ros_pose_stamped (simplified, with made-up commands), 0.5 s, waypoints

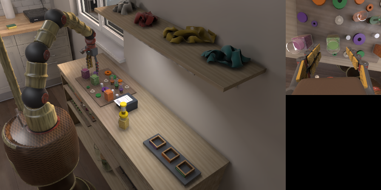R 558 387 166, 0 0 -100, 17 -99 0, 76. Base. Camera -130 -1107 1112, 50 63 -60, 79 -61 2
pose: {position: {x: 0.5585, y: 0.3866, z: 0.1663}, orientation: {x: -0.996, y: -0.085, z: 0.000, w: 0.000}}
gripper: {position: 0.0762}
base: {forward: 0.0000, left: 0.0000, turn_left: 0.000}

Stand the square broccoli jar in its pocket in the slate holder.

pose: {position: {x: 0.5589, y: 0.3861, z: 0.0965}, orientation: {x: -0.996, y: -0.090, z: 0.001, w: 0.001}}
base: {forward: 0.0001, left: 0.0000, turn_left: 0.000}
